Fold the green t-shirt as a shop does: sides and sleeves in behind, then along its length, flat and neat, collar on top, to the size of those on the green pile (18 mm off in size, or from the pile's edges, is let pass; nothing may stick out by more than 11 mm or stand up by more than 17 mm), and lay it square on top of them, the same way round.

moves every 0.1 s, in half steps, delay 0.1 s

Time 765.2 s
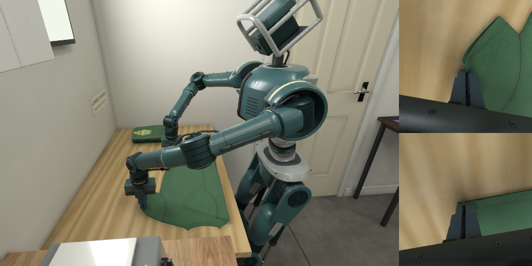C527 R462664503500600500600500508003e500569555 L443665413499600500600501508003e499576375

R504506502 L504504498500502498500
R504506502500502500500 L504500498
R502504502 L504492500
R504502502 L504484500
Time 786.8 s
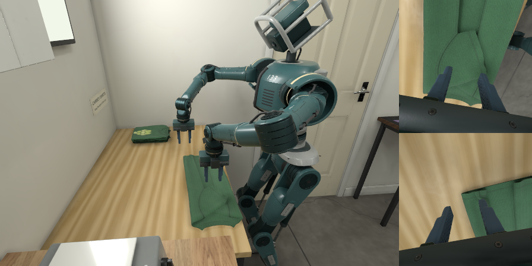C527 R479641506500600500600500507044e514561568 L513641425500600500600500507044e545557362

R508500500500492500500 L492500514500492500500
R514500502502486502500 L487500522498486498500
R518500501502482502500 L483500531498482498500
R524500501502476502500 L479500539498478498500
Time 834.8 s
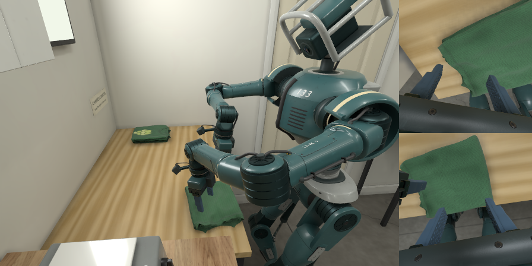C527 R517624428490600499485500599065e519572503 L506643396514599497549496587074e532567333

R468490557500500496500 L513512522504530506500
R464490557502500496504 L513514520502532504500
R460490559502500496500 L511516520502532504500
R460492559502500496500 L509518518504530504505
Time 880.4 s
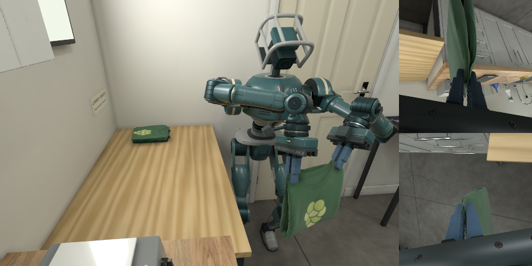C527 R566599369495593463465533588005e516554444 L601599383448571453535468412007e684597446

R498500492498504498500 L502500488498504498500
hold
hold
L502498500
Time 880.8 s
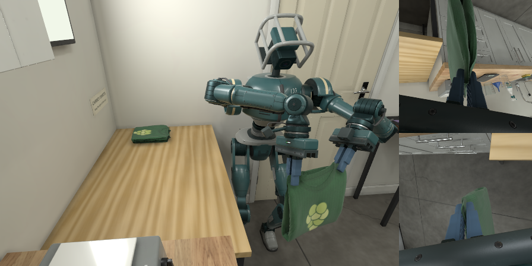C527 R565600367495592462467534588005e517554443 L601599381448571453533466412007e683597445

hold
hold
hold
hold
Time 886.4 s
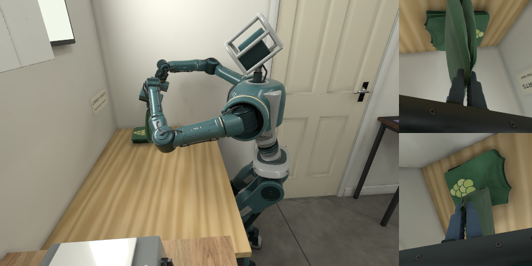C527 R431600569466592517594534502005e519554590 L432599531472571565406466497007e467597432

hold
hold
R500500500 L500500500
hold
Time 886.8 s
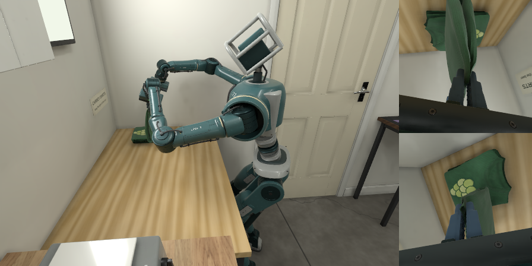C527 R431600569466592517594534502005e519554590 L432599531472571565406466497007e467597432

hold
hold
hold
hold
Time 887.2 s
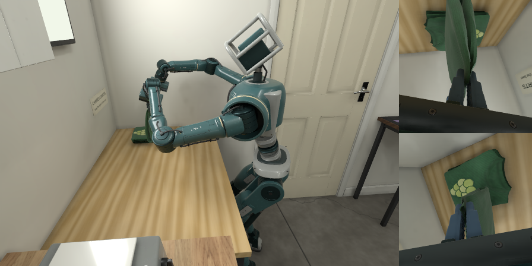C527 R431600569466592517594534502005e519554590 L432599531472571565406466497007e467597432

hold
hold
hold
hold
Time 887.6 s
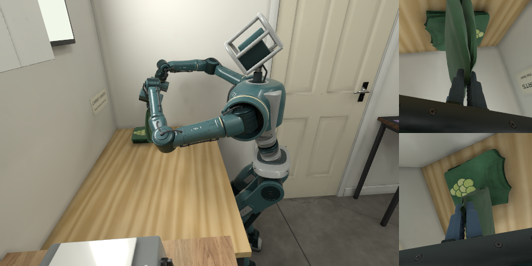C527 R431600569466592517594534502005e519554590 L432599531472571565406466497007e467597432

hold
hold
hold
hold
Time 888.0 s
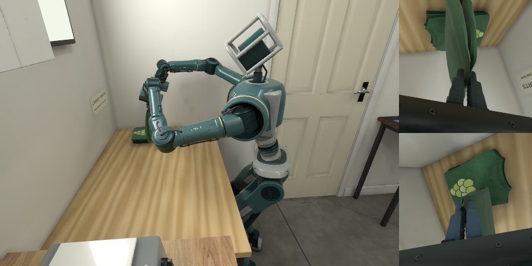C527 R431600569466592517594534502005e519554590 L432599531472571565406466497007e467597432

R494500504500500502500 L496500502500500502500
R488500506500500504500 L492500504498500504500
R482502511500498506500 L486500508498500506500
R478502513500498508500 L480500511498498508500
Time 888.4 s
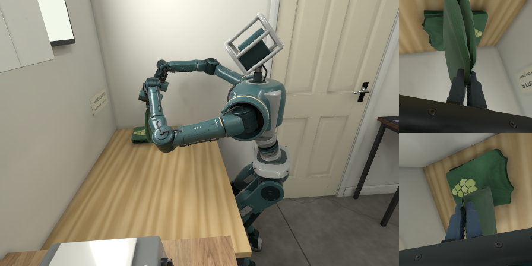C527 R430600569464592517593536503005e519555590 L431599531470571564407464497007e467597433

R473502517500500512500 L474500513498498510500
R467502517498500514500 L470500515498498512500
R463502519498498514500 L467502519500498514500
R459502521501498516500 L463502521501498516500
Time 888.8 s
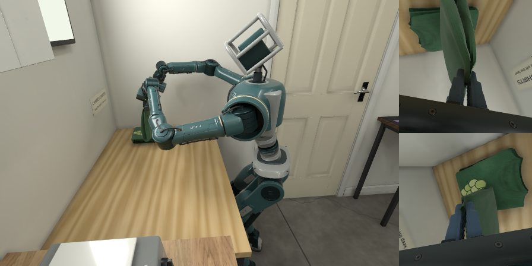C527 R423600573456589516590544504005e518557590 L425599535464569563410457496007e466596436

R459502521501498516500 L461502521499498516500
R459502521499498516500 L463502521499498516500
R459502523499498516500 L463502521499498518500
R459502523499498518500 L463502519499496518500
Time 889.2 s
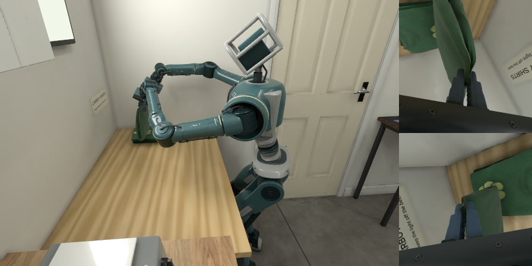C527 R414601577446583514584554505005e516560590 L417600540456564563416446495007e466595440

R459502521499498518500 L463502519499496516500
R459500523501498516500 L461500521499498516500
R459502521501498516500 L461500521499498516500
R459502521499498516500 L461502519499496516500
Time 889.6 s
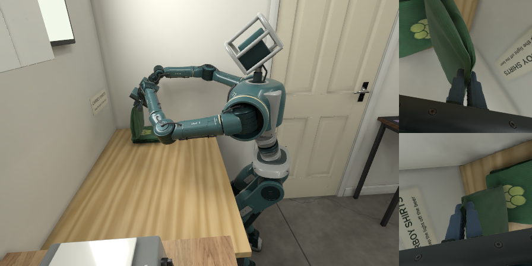C527 R405601582437576513577563506005e515564589 L409600544447559561423437494007e466595445

R459502523499498516500 L463502521499496518500
R457500521499498518500 L463502521499498518500
R461500519501498516500 L465502519501498516500
R465500517500498514500 L467502517500496514500
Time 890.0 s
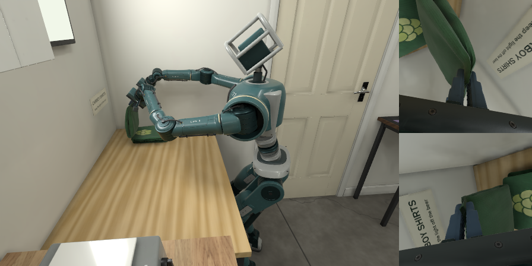C527 R396602587428568511569572506005e511569585 L401601549439553559431428493007e467594451

R468500515500498512500 L472502513498496512500
R474500513500498512500 L478500511498498510500
R482500511 L482500509500498508500
R486498508500500506500 L486500506500500506500
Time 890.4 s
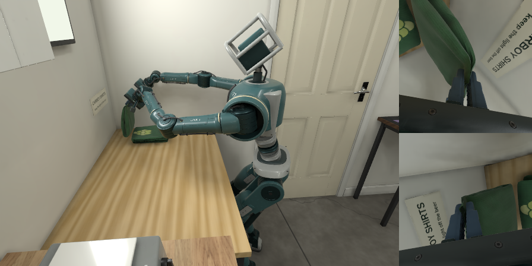C527 R390602590422562510563577508005e508573580 L395601552434548558437423493007e468593456

hold
hold
R500500502
L500500500
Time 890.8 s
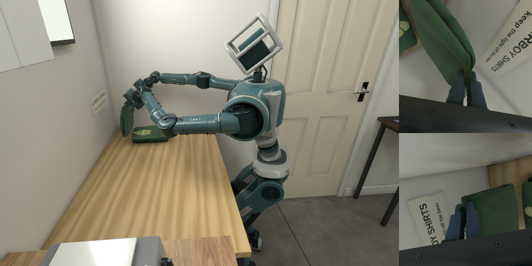C527 R389602590421561510561579508005e507574577 L394601553434547558438422493007e468593457

hold
hold
hold
hold
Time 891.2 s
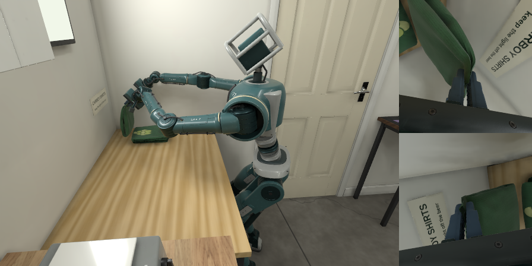C527 R389602590421561510561579508005e507574577 L394601553434547558438422493007e468593458

hold
hold
hold
hold
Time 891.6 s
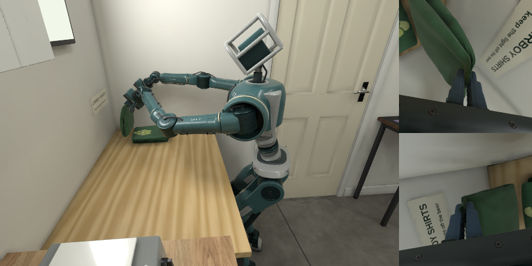C527 R389602590421561510561579508005e507574577 L394601553434547558438422493007e468593458

hold
hold
hold
hold
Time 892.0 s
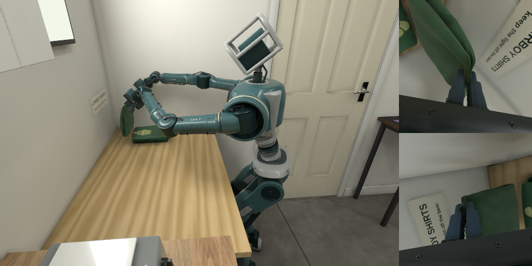C527 R389602590421561510561579508005e507574577 L394601553434547558438422493007e468593458

hold
hold
hold
hold
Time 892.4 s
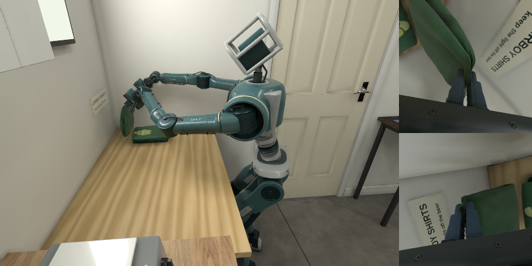C527 R389602590421561510561579508005e507574577 L394601553434547558438422493007e468593458

hold
hold
hold
hold
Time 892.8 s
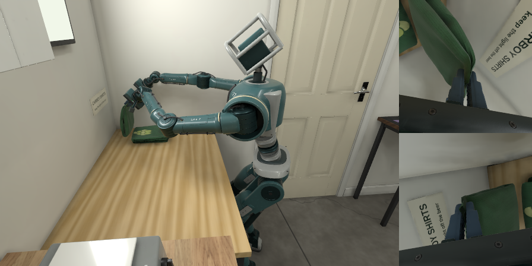C527 R389602590421561510561579508005e507574577 L394601553434547558438422493007e468593458

hold
hold
hold
hold
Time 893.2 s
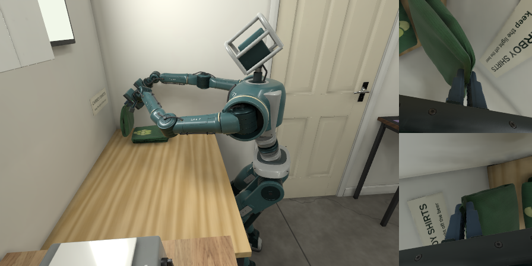C527 R389602590421561510561579508005e507574577 L394601553434547558438422493007e468593458

hold
hold
hold
hold
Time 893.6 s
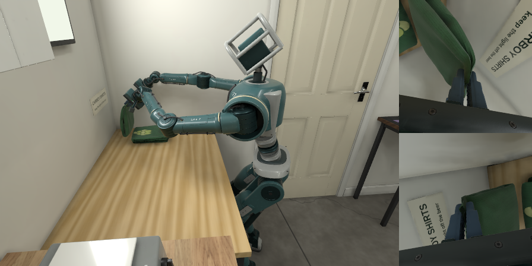C527 R389602590421561510561579508005e507574577 L394601553434547558438422493007e468593458

hold
hold
hold
hold
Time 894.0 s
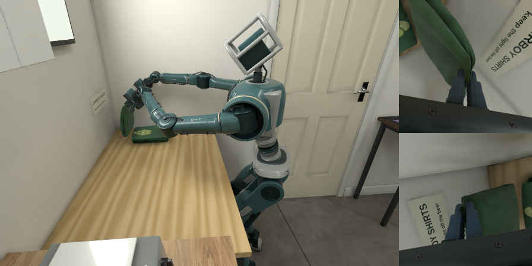C527 R389602590421561510561579508005e507574577 L394601553434547558438422493007e468593458

hold
hold
hold
hold
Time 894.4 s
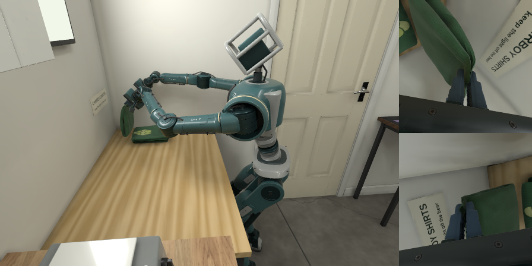C527 R389602590421561510561579508005e507574577 L394601553434547558438422493007e468593458

hold
Re502514502
R500498500
Re496518498
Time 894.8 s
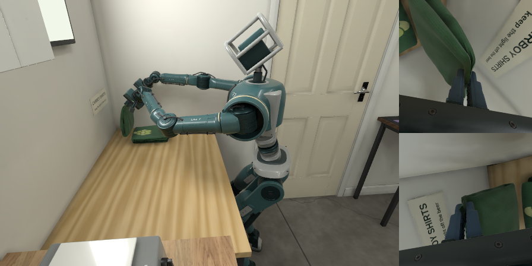C527 R389602590421561509562578507005e507575577 L394601553434547558438422493007e468593458

R498498500
Re498516496
R498498500500500502500e500518498
Re498524496
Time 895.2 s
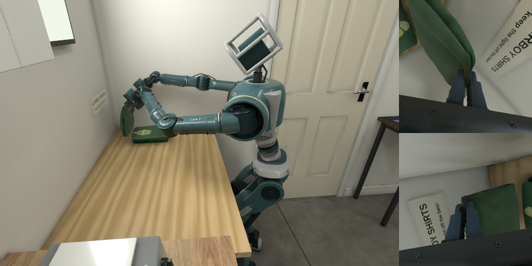C527 R389602590421561509561579508005e506578577 L394601553434547558438422493007e468593458

R500500502
Re498512492 Le500500498
hold
Re496514490 Le500500500
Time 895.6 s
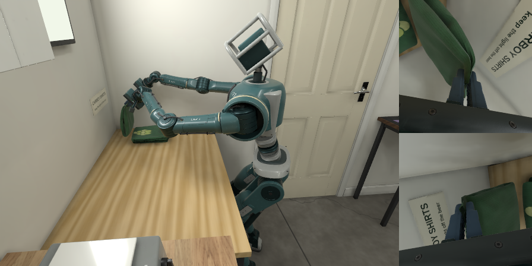C527 R389602590421561509561579507005e506581576 L394601553434547558438422493007e468593458

hold
Re498510488
hold
hold
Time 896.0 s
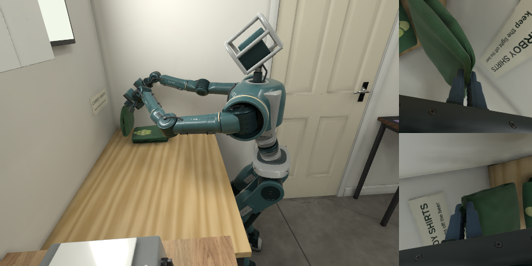C527 R389602590421561509561579507005e505583574 L394601553434547558438422493007e468593458

hold
hold
hold
hold
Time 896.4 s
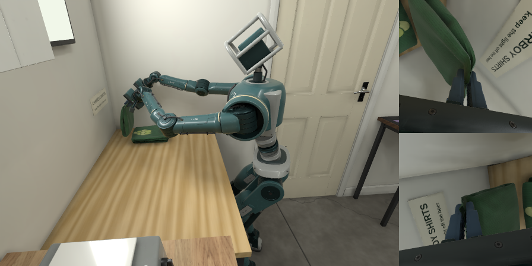C527 R389602590421561509561579507005e505583573 L394601553434547558438422493007e468593458

hold
hold
R500502502500502502500 L502504500500498502500
R502506502 L502508500
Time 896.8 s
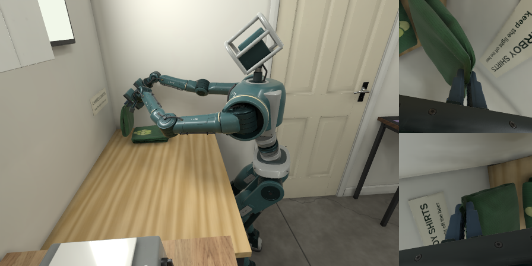C527 R389602590421561509561579507005e505583573 L394601553433547558438422492007e468593458

R504512502 L504512500498498502500
R506514500 L506514500
R508516502e511524520 L510518500
R512518504e511524528 L512518500
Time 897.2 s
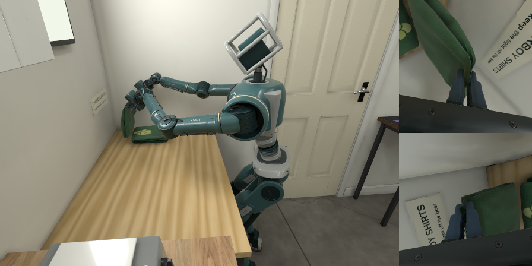C527 R390605590421560510561579507005e506587575 L395604553432546557439421492007e468595457

R516516501e515532526 L516514501
R518514501e515532524 L518512501
R522512503 L522512501
R524510503 L522510503
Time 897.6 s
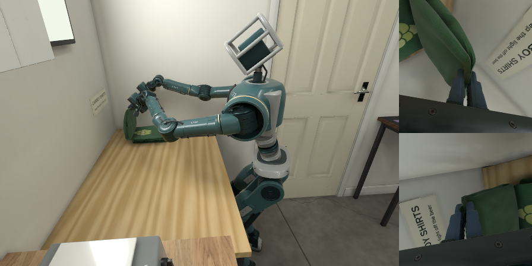C527 R394608591421560510561579507005e510595582 L399608553432546557439421492007e469599455

R524510503 L524508503
R524510503 L524510503
R522512501 L524512501
R522512503 L522512501
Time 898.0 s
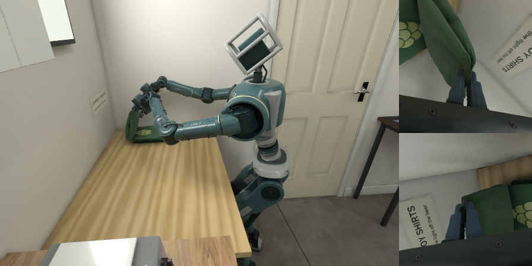C527 R399610592421560510561579507005e513599586 L404610554432546557439421492007e469601454

R522512503 L520512501
R522512503 L520514503
R520514501 L520514503e500504496
R520514501 L520514501
